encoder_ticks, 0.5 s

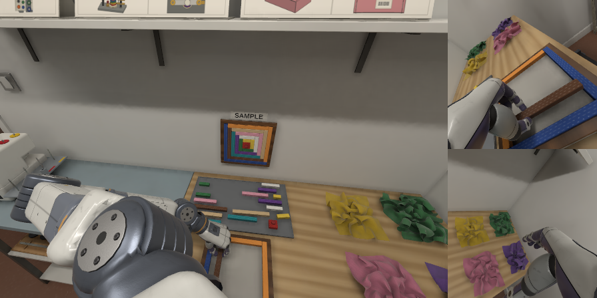R joints 105 10 -74 81 -113 97 -114, 595 35 522, 0 0 -100, 100 0 0, 96, tips 15 -12 123, 21 106 124, 4 106 125, -13 107 122, -28 104 102. L joints -63 56 20 118 86 -28 -52, 255 368 49, 2 -5 -100, -77 63 -5, 5, tips 15 -33 124, 15 -61 125, 6 -45 63, -10 -43 56, -22 -42 51. Torso joints 791. Base. Camera 95 75 739, 42 70 -58, 86 -52 0
3242,2161,1204,2969,757,3157,756,96,15,-12,123,21,106,124,4,106,125,-13,107,122,-28,104,102,1336,2684,2275,3394,3028,1726,1460,5,15,-33,124,15,-61,125,6,-45,63,-10,-43,56,-22,-42,51,791,0,0,2048

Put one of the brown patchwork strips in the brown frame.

3242,2161,1204,2970,757,3157,756,96,15,-12,123,21,106,124,4,106,125,-13,107,122,-28,104,102,1368,2672,2257,3373,3037,1697,1462,0,16,-44,120,18,-51,121,6,-45,63,-10,-43,56,-21,-42,50,791,0,0,2048
